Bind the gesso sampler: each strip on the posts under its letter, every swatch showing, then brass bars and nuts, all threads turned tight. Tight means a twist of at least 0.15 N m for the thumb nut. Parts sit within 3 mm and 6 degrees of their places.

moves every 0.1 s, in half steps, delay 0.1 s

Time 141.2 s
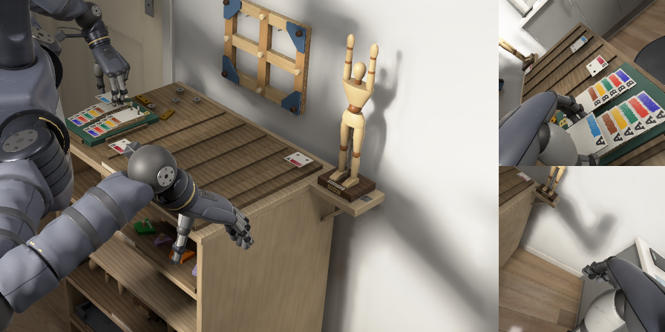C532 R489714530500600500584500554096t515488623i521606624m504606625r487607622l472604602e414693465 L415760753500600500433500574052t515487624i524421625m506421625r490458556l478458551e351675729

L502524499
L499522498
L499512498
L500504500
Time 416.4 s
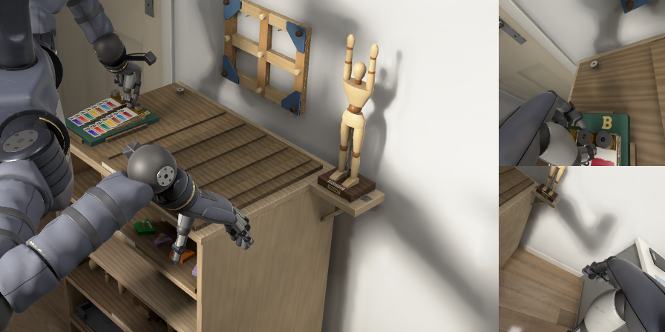C532 R489714530500600500584500554096t515488623i521606624m504606625r487607622l472604602e414693465 L431759748501600500494500400015t516475625i517434625m506456565r490458557l478458551e386644728

Li498499500m500500506r500501503l501501506
Lm500501505r500499505l501500505
hold
Lm500500502l500500502
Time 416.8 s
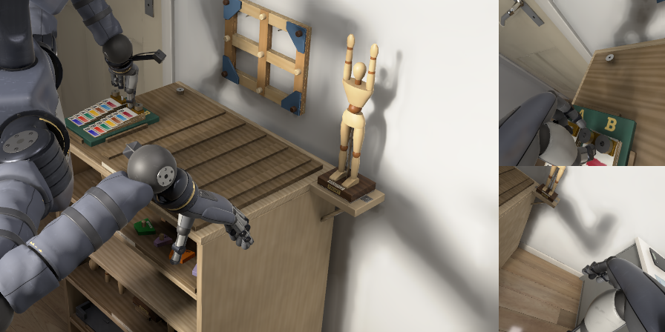C532 R489714530500600500584500554096t515488623i521606624m504606625r487607622l472604602e414693465 L430759748500600500500500400015t515475625i515432625m506457572r490459563l479461558e386644728

Lr500500502
L498502501l500500501
Lm500500501r500501501
Lr500501501
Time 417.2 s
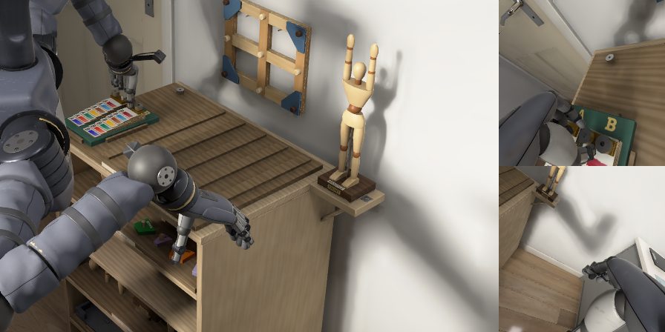C532 R489714530500600500584500554096t515488623i521606624m504606625r487607622l472604602e414693465 L430759748500600500500500400015t515475625i515432625m506457574r490460566l478461559e386645728

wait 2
Lt500493499i500505500
hold
L500500500500502500500t500494500i500505500
Lt500501500i501505500
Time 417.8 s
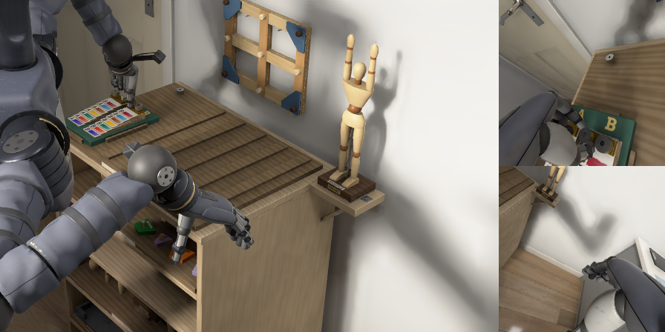C532 R489714530500600500584500554096t515488623i521606624m504606625r487607622l472604602e414693465 L430759748500600500499500400009t515471625i515437626m506457574r490460566l478461559e386645728

L501500502500502500500t500497499i500504499
L501500502499510498500t501488496i502511496m500500498r500500498l501500498
L501500502499546498500t502480494i503517494m500500497r500500497
L502498501500586500500t502479493i503517493m500500497r500500497l501500497
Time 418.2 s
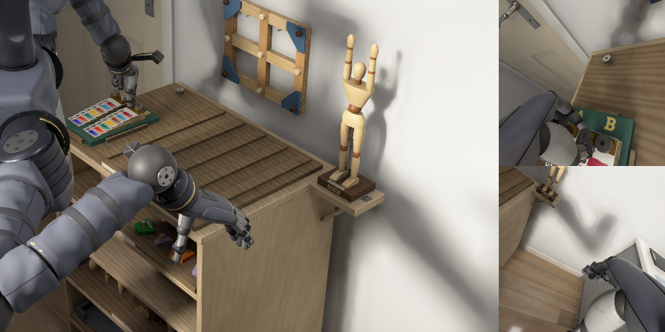C532 R489714530500600500584500554096t515488623i521606624m504606625r487607622l472604602e414693465 L430759748500600500484500401008t515470624i516439625m506457572r490460564l479461558e384643727

L502498501500606500500i503516494m500500497r500500497e443486483
L502498501500610500500m500500497r500500497l500500498
L502498501500610500500m500500497r500500497l500500498
L502498499499610498500m500500497r500500497l500500498
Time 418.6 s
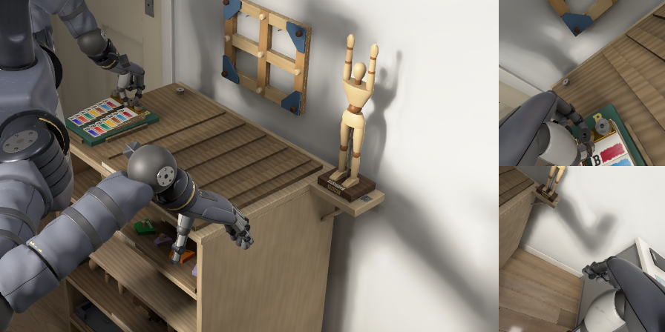C532 R489714530500600500584500554096t515488623i521606624m504606625r487607622l472604602e414693465 L431759748500600500417499444007t515470624i517440625m507457569r490460561l479461555e369644724

L500498500499610498500
L500500500502604499500m500500497r500499497l500499498
L500498500502564499500
L502498499500522500500t501481494i502518494m500500497l500499498
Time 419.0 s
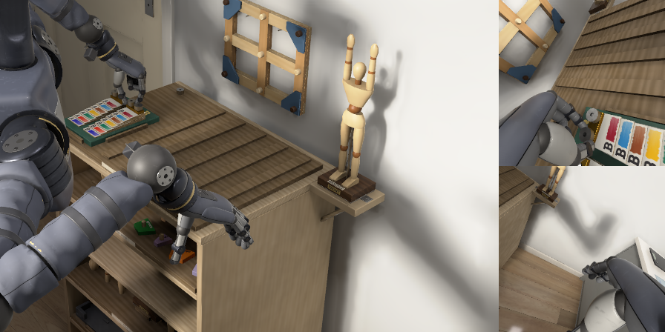C532 R489714530500600500584500554096t515488623i521606624m504606625r487607622l472604602e414693465 L431759748500600501400500509007t517469624i516438625m507456565r490459557l479460553e355658726

hold
Lm500499498r499499499l500499499
hold
hold
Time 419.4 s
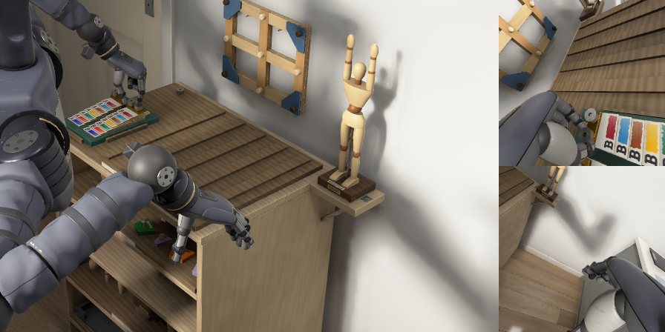C532 R489714530500600500584500554096t515488623i521606624m504606625r487607622l472604602e414693465 L431759748500600500401500510007t517469624i515439625m507455563r490458556l478459551e355659726

Lt500490497i501509497
L500500500500492500500t500499500i500499500r501500500
L500500500500456500500t500501500i500498500m500501501
L501498502498416501500t500502500i500497500
L502498499498398501500t500503500i500497500
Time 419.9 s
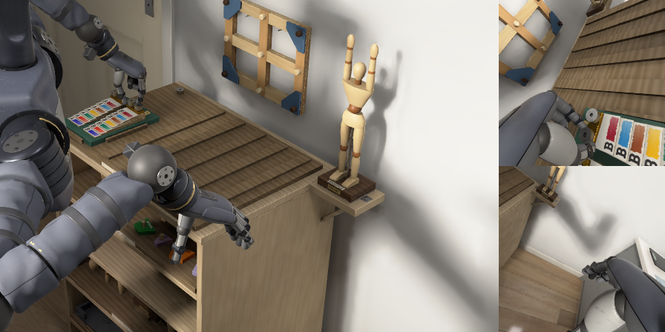C532 R489714530500600500584500554096t515488623i521606624m504606625r487607622l472604602e414693465 L431759749500600500401500487010t516471625i515436625m507456563r491458556l478459551e359651725

L501500498500394500500
L499502498502392499500t501501499e588460503
L498502501500392500500
L497502503501390502500i500499500m500500502r499501502l500501501
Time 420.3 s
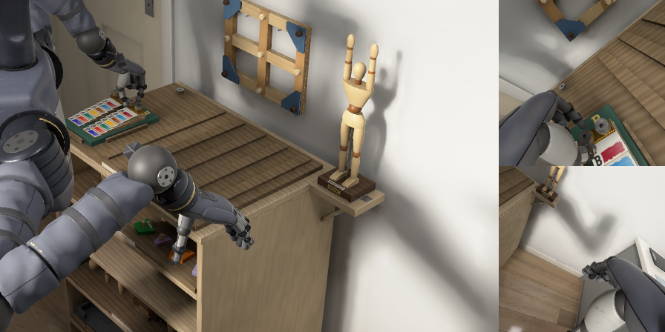C532 R489714529500600500584500554096t515488623i521606624m504606625r487607622l472604602e414693465 L431759748501600500440500420014t516474624i515434625m507456564r491458556l478459551e378642725

L496502501501392502500t500499500e558518520
L497502497501428502500m500500503l501501502
L499500498501472502500t499500501m500500505r500500504l501502503
L498498501500494500500m500500505l501501505
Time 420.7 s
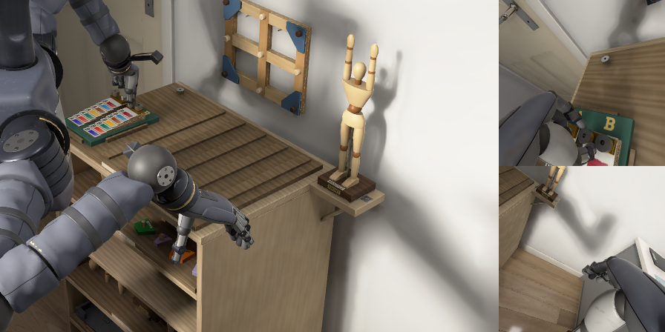C532 R489714530500600500584500554096t515488623i521606624m504606625r487607622l472604602e414693465 L431759748500600500499500400014t517474624i515433626m507457566r490459558l478460553e386645728

Lt499500500m500500505r500500502
Lt499497500i500503500m499500505r500500505l500500504
Lt499495500i500505500
L501500502500502500500i500505500
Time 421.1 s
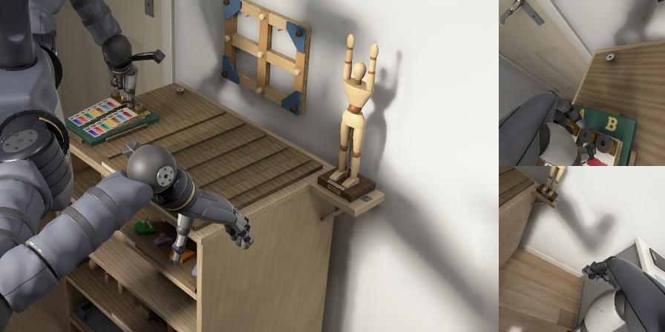C532 R489714530500600500584500554096t515488623i521606624m504606625r487607622l472604602e414693465 L430759748500600500500500400011t515472625i515435626m506457574r490460565l479461559e385645728

Lt500498499i500503499
L500500500500502500500t501494498i501506498m500500499r500500499l500500499
Lt501488496i501510496m500500497r500500497l501500497
L500500500500504500500t501486496i501512496
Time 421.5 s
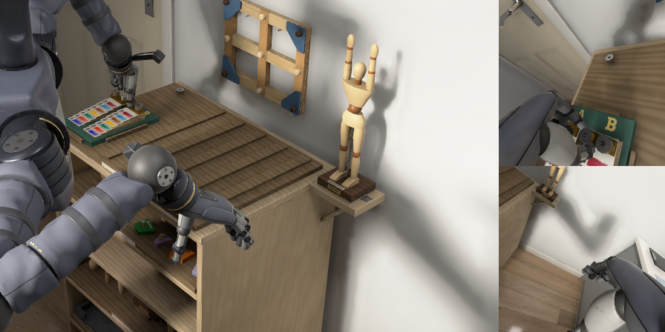C532 R489714530500600500584500554096t515488623i521606624m504606625r487607622l472604602e414693465 L430759748500600500499500400008t515471624i516438625m506457574r490460565l478461559e385645728

L501498502500538500500i502512496m500500497r500500497l501499497
L503498503500582500500m500500497r500500497
L502498501499604498500t501486496i502511497m500500497l500500498e447484482
L502498501499610498500i501510497m500500497r500500497l500500498
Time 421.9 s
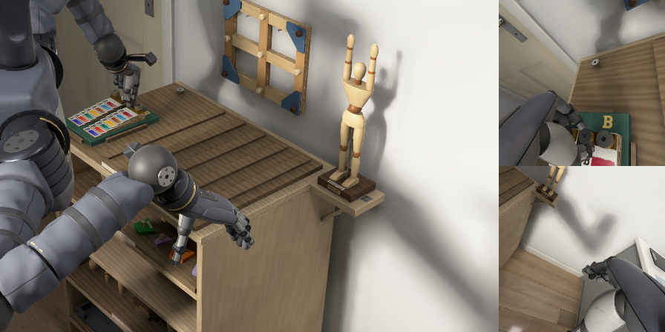C532 R489714529500600500584500554096t515488623i521606624m504606625r487607622l472604602e414693465 L431759748500600500451500413008t515471624i516439625m506457569r490460561l479460555e378642725

L502498501500610500500
L502498499502610499500m500500497r500499497l500499498
L500500500502610499500
L500500500500608500500m500500497l500499498
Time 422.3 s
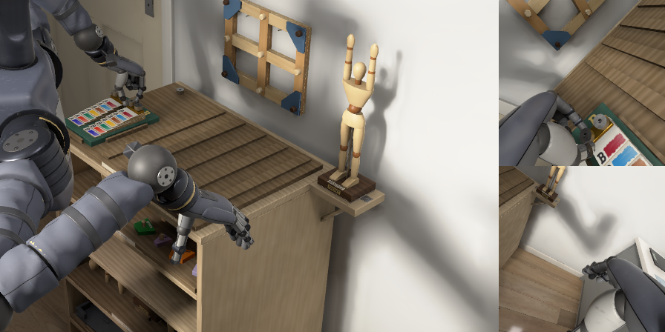C532 R489714530500600500584500554096t515488623i521606624m504606625r487607622l472604602e414693465 L431759748500600500403500478008t517470624i515439625m506456566r490459558l479459552e359651725

L500500500498574501500t498487496i502511496r499499499
L502500499498530501500
Lt495489497i502513496m500499499r500499499l500499499
hold
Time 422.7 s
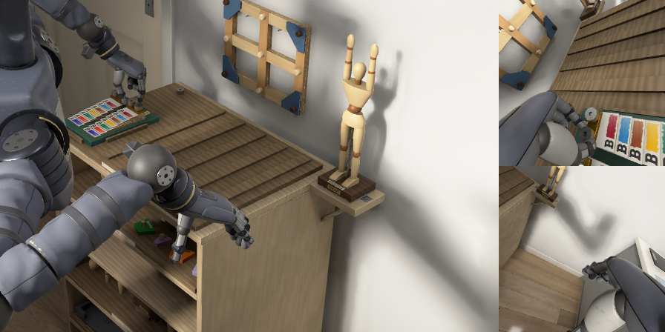C532 R489714530500600500584500554096t515488623i521606624m504606625r487607622l472604602e413693465 L431759749500600500401500511007t519469624i515438625m506456564r490458557l478459551e355659726

hold
hold
Lt497493498i501508498
Lt499499500i500501500
